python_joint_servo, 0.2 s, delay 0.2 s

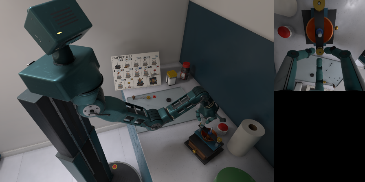R joints -35 43 79 -10 -83 -167, 557 309 196, 0 0 -100, -94 -34 0, 31, tips 0 -22 152, 21 12 152, -21 12 152. Torso joints 810. Base. Camera 407 -344 991, -26 68 -68, 95 32 -4
arm.servo_j([-0.607, 0.751, 1.380, -0.171, -1.454, -2.919])
arm.gripper.move(0.031)
arm.move_thumb(0.000, -0.022, 0.152)
arm.move_index(0.021, 0.012, 0.152)
arm.move_middle(-0.021, 0.012, 0.152)
torso.move(0.810)
base.move(0.000, 0.000, 0.000)

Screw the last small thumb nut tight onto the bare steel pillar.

arm.servo_j([-0.598, 0.746, 1.388, -0.136, -1.445, -2.962])
arm.gripper.move(0.032)
arm.move_thumb(0.000, -0.024, 0.153)
arm.move_index(0.020, 0.012, 0.152)
arm.move_middle(-0.021, 0.011, 0.152)
